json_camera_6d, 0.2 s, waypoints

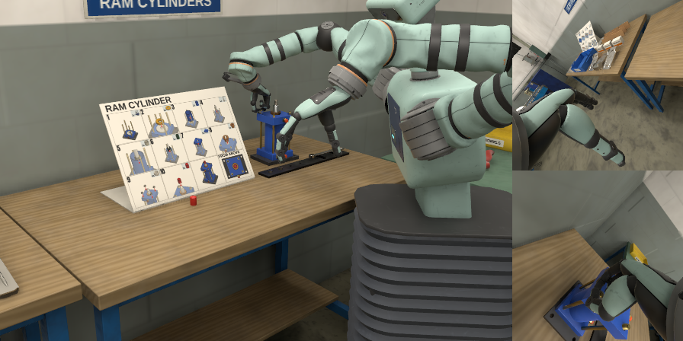R 15 -192 1829, -2 95 32, 75 -20 63, 0, tips 17 33 88, 17 42 88, 5 36 56. L 88 -29 896, -1 95 33, 96 -7 25, 81, tips 13 10 103, 18 -89 104, 3 -90 105. Base. Camera 576, 1 -94 -33
{"right": {"position": [0.015, -0.192, 1.829], "rotation": [-0.664, -0.253, 0.704, 0.748, -0.205, 0.631], "gripper": 0.000, "thumb": [0.017, 0.033, 0.088], "index": [0.017, 0.042, 0.088], "middle": [0.005, 0.036, 0.056]}, "left": {"position": [0.088, -0.029, 0.896], "rotation": [-0.264, -0.318, 0.911, 0.964, -0.074, 0.254], "gripper": 0.081, "thumb": [0.013, 0.010, 0.103], "index": [0.018, -0.089, 0.104], "middle": [0.003, -0.090, 0.105]}, "base": [0.000, 0.000, 0.000]}

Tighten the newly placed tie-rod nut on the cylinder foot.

{"right": {"position": [0.018, -0.191, 1.827], "rotation": [-0.244, -0.322, 0.915, 0.970, -0.070, 0.234], "gripper": 0.000, "thumb": [0.015, 0.029, 0.090], "index": [0.016, 0.046, 0.091], "middle": [0.005, 0.037, 0.055]}, "left": {"position": [0.089, -0.029, 0.896], "rotation": [-0.256, -0.321, 0.912, 0.967, -0.075, 0.245], "gripper": 0.081, "thumb": [0.013, 0.010, 0.103], "index": [0.018, -0.089, 0.104], "middle": [0.003, -0.090, 0.105]}, "base": [0.000, 0.000, 0.001]}
